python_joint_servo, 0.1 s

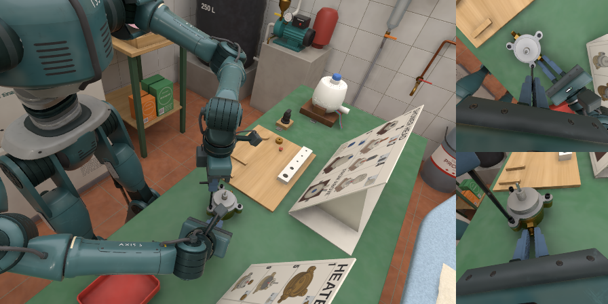R joints 48 23 -67 63 -71 59 -83, 495 -9 18, -11 79 -60, 99 13 0, 11. L joints 71 13 -76 86 -109 97 104, 464 10 138, -1 -1 -100, 57 -82 0, 4. Torso joints 455. Base. Camera 640 -383 652, -26 68 -68, 88 46 12
right.servo_j([0.846, 0.399, -1.165, 1.098, -1.243, 1.038, -1.452])
right.gripper.move(0.011)
left.servo_j([1.235, 0.234, -1.327, 1.494, -1.895, 1.699, 1.810])
left.gripper.move(0.004)
torso.move(0.455)
base.move(0.000, 0.000, 0.000)

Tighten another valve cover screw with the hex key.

right.servo_j([0.846, 0.400, -1.164, 1.099, -1.243, 1.037, -1.452])
right.gripper.move(0.000)
left.servo_j([1.230, 0.234, -1.332, 1.487, -1.899, 1.692, 1.797])
left.gripper.move(0.000)
